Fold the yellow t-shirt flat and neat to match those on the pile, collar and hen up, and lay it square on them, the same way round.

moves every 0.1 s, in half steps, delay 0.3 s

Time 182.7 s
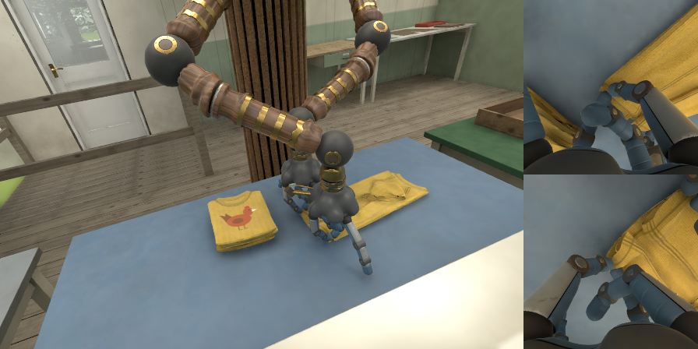C533 R531643385501600507590496544000t500492677i474500613m500512679r361500661e444523411 L516642417500600493589503545000t500508677i641500660m500488679r526500613e586536492

R510472507500500503500 L508474508
R510474507500500503500 L510474510
R513474507 L511474508
R511476508499500501500 L511476508500500503500
R511476508 L513476507
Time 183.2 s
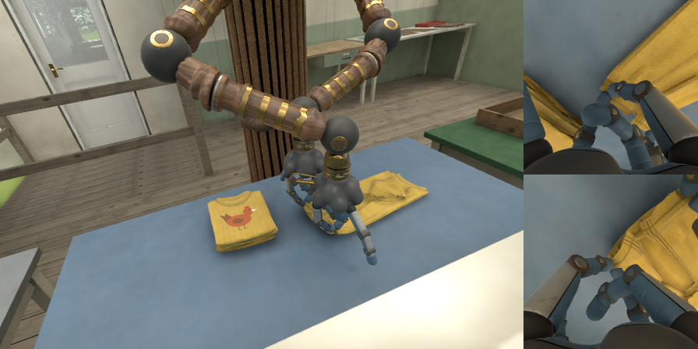C533 R533636386500600506590498544000t500492677i474500613m500512679r361500661e444520409 L518636418499600492589505545000t500508677i641500660m500488679r526500613e592536493

R513476510500500503500 L511476508499500501500
R511478508499500504500 L511478508
R508486506 L507488507
hold
L500498503
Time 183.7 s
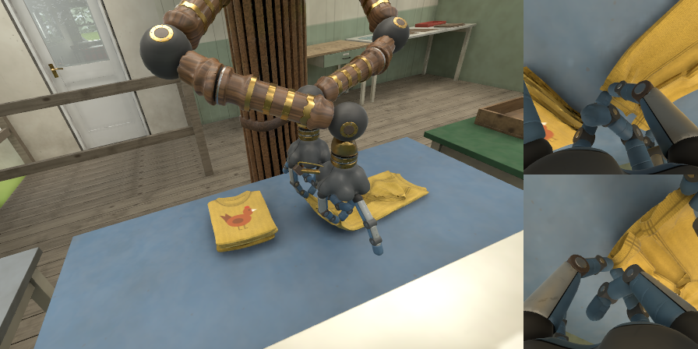C533 R537629388498600505590500544000t500492677i474500613m500512679r361500661e446518407 L521629420497600491589507545000t500508677i641500660m500488679r526500613e600536494

R497498503
hold
hold
R508488506 L507488507499500501500
R516476510499500501500 L516476510499500504500
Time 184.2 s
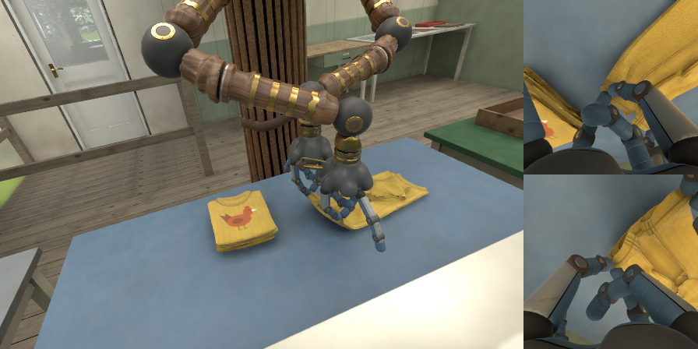C533 R538628388497600505590501544000t500492677i474500613m500512679r361500661e446518406 L522628420497600492589506545000t500508677i641500660m500488679r526500613e600536494

R518472513499500504500 L518472513e530494504
R520474514499500504500 L518474513500500503500e527492501
R520474514499500504500 L518476510499500501500
R518474510497500503500 L518476513499500501500
R520476511497500503500 L518476513499500504500
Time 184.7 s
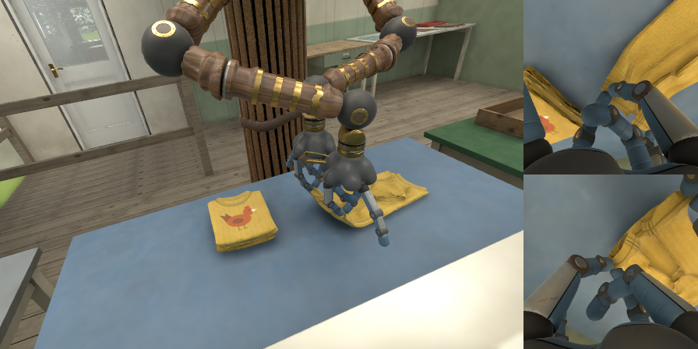C533 R540624389496600504590502544000t500492677i474500613m500512679r361500661e448516405 L524624421495599491589508545000t500508677i641500660m500488679r526500613e605536496

R520478514499500504500e525490483 L518478513499500504500
R520478514499500504500 L521478513499500504500
R521476513499500504500 L521478513
R521476513499500504500 L521478513500500503500
R521478513497498506500 L520478514499500504500
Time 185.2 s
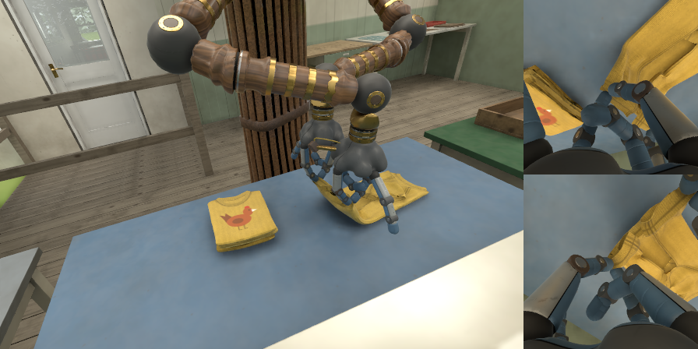C533 R545618392492600502590506544000t500492677i474500613m500512679r361500661e453514401 L529618424492599489589512545000t500508677i641500660m500488679r526500613e614536499

R521480513 L521480513497500503500
R523480514499500504500 L523480514497500503500
R523480514497502506500 L523480514499500504500
R523480514497500506500 L523482514499500504500
R523480514499500504500 L523482514499500504500
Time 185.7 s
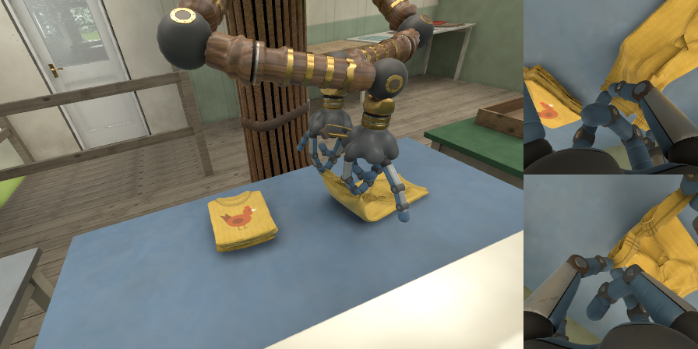C533 R552612395488599500589511544000t500492677i474500613m500512679r361500661e461513397 L536612427489599487588516545000t500508677i641500660m500488679r526500613e624537505

R524482516499500504500 L524482516499500504500e528496517
R525482517497500506500 L524482516499500504500
R525482517497500506500 L527482516499500504500
R527484516497500506500 L527484516499500504500
R527486516497500506500 L527486516497500506500
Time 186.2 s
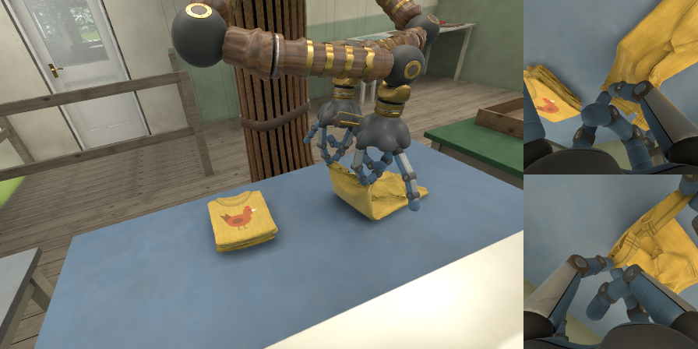C533 R557607398484599499589515544000t500492677i474500613m500512679r361500661e468512394 L542607430485598486587520544000t500508677i641500660m500488679r526500613e630538510

R528486517496500504500 L527486518
R528486517496500504500 L528488517499500504500
R528488517497500506500 L528488517497500506500
R530490518497500506500 L530490518497500506500
R533496518497500506500 L531498520499500504500
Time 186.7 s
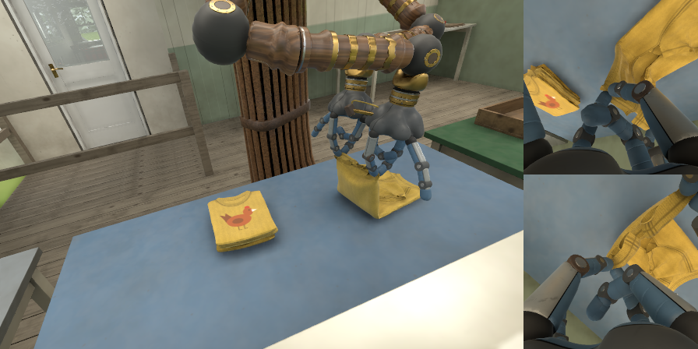C533 R565603401479598496588521543000t500492677i474500613m500512679r361500661e479512392 L549603433481597484586525544000t500508677i641500660m500488679r526500613e638539517

R530502518497500506500e554500497 L530504518499500504500e525502531
R530508518497500506500 L530508516499500504500
R528510517497498506500 L528510517497500506500
R528512517497500506500 L527512518497500506500
R527510516496500504500 L527510516497500506500
